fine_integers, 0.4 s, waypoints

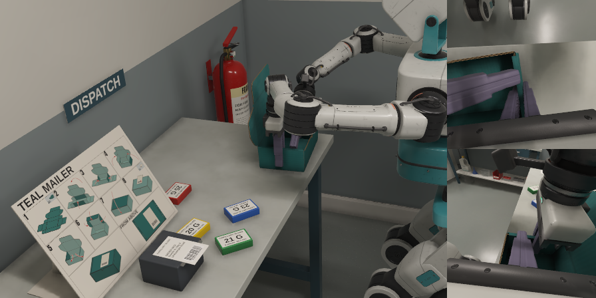R 440 121 887, -9 83 -56, 99 11 1, 0. L 483 138 830, 1 0 -100, -12 99 0, 10. Base. Camera -100 1562 1698, 43 -78 -47, -90 -44 -9
43989,12097,88702,-15228,-17094,-8205,0,48250,13802,83046,-1836,31284,21,951,0,0,0

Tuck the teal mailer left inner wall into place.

43993,12107,86917,-15337,-17169,-8043,0,48325,13454,82446,-1803,31345,148,1537,10,-2,3
